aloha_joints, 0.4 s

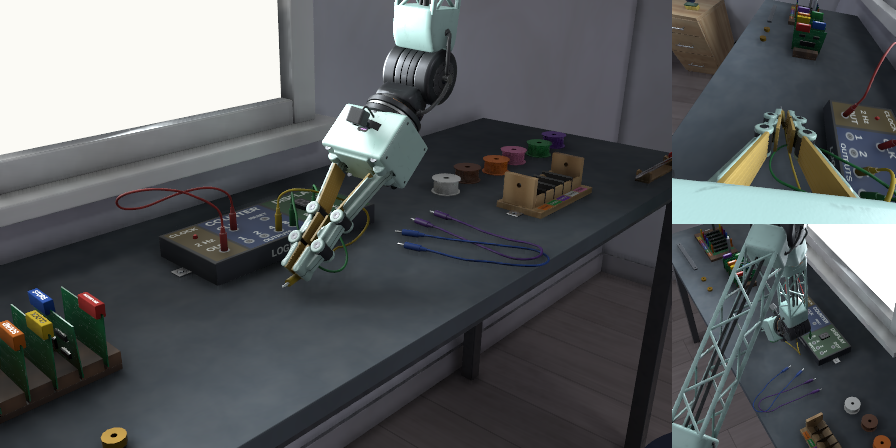R joints 51 60 116 126 45 4, 699 -519 47, 74 0 -67, 1 -100 1, 9. Torso joints 224. Camera 1311 154 466, -66 -65 -37, -70 71 -1
[0.892, 1.045, 2.018, 2.191, 0.788, 0.073, 0.05, 0.224]

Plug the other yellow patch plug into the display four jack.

[0.900, 1.047, 1.929, 1.721, 0.801, 0.220, 0.00, 0.223]
